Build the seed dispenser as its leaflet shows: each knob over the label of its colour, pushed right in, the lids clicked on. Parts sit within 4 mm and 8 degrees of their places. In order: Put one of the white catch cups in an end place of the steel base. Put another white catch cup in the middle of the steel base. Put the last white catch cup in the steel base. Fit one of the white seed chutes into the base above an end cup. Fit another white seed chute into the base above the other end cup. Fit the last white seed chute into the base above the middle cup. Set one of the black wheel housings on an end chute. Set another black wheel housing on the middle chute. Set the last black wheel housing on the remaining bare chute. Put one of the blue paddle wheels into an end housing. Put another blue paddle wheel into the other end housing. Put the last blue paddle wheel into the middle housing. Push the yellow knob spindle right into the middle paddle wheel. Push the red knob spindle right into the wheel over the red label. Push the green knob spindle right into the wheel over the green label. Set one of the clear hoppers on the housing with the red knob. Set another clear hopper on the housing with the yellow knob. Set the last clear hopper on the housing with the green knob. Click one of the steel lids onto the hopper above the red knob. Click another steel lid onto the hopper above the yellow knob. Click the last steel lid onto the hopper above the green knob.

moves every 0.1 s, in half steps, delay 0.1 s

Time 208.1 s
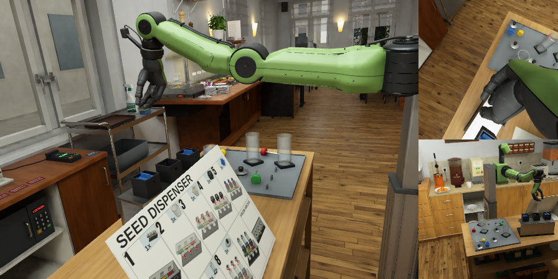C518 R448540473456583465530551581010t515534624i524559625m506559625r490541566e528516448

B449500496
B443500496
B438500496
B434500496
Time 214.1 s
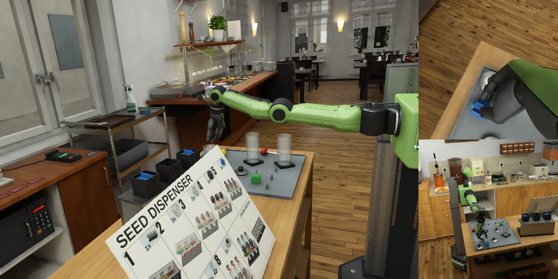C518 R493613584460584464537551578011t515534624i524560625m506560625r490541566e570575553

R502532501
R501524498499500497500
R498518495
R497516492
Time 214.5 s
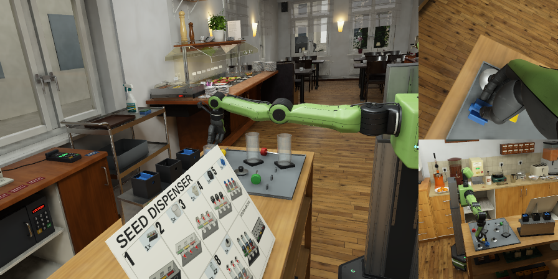C518 R493618584462585463537550578011t515534624i524560625m506560625r490541566e570575553

R498514490
R497514492
R498508495500500500500
hold
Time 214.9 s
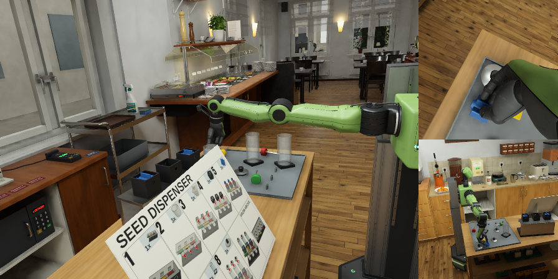C518 R492621582462585463537550578010t515534624i524560625m506559625r490541566e570575552

Rt500502500m501500500
Rt501506498i499497499m500498499r500500498
Rt501511497i499495499m500496499r500500497
Rt501511496i499494498m500495498r500500497
Rm500496499r500500497
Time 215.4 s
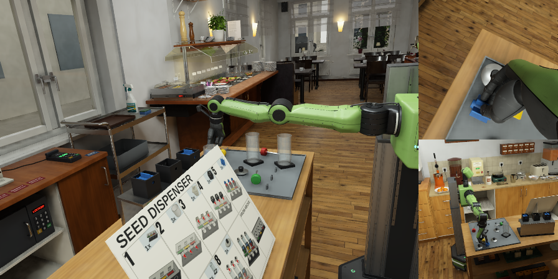C518 R492621582463585463538550578001t516541622i523557624m506557624r490541564e570575552

Rt500502500i500498500m500498500r500500497
R502498501r500500497
R502488501r500500497
R500474500501500503500t500505499i500497499m500497499r500501497
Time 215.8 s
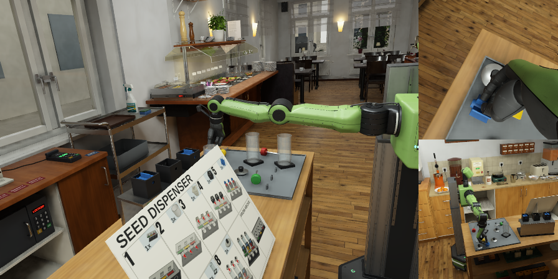C518 R492621582463585463538550578000t516541623i523556625m506556624r490541560e570575552

R500456500503500503500
R503440499502500505500r500501498
R503430499503500508500t501506498i499497499m499496498r500501498
R503428499502500510500
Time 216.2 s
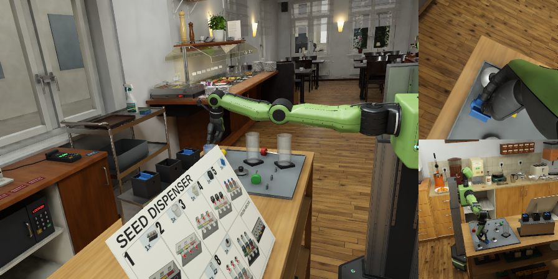C518 R492611582460584464536550579000t516541623i524556625m507556624r490542557e570575552

R503438499502500510500r500501499
R503452499503500508500m500497499
R500474500
R500490500
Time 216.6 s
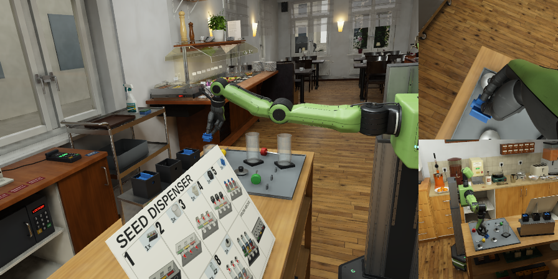C518 R492600582455583466533551579000t516541623i523556625m506555624r490543556e570575553

hold
hold
hold
R501494498
R500484500e500484500
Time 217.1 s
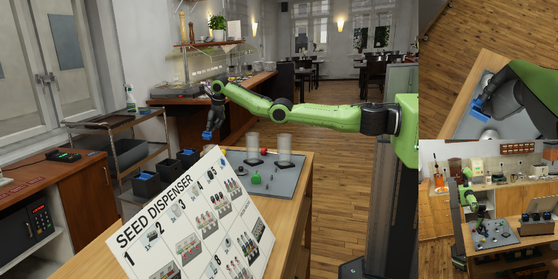C518 R492598582455583466533551580000t516541623i523556625m506556624r490543556e570575553

R500472500e500474500
R500462500e500464500
R500454500e500456500
R500446500e500454500
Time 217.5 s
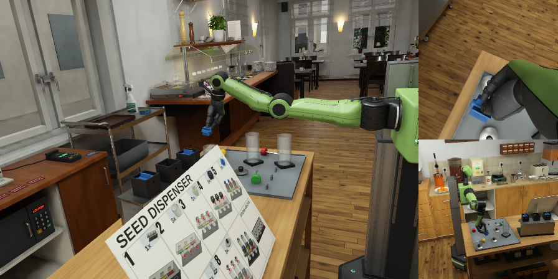C518 R492592582455583466533551580000t516541623i523556625m506556624r490543556e570570553

R500440500e500454500
R500442500500500500500e500454500
R500446500e500454500
R498452499e500454500
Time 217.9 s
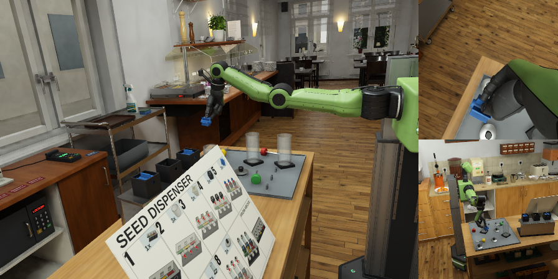C518 R493579582454582467532551580000t516541623i523556625m506556624r490543556e570557553

R497454501e500454500
R498454499e500454500
R500450500e500454500
R500450500e500454500
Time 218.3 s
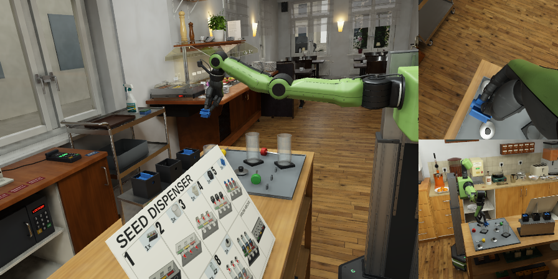C518 R493569582454582467533551580000t516541623i523556625m506556624r490543556e570547553

R499450502e500454500
R499454502e500454500
R498452499e500454500
R498452499e500454500
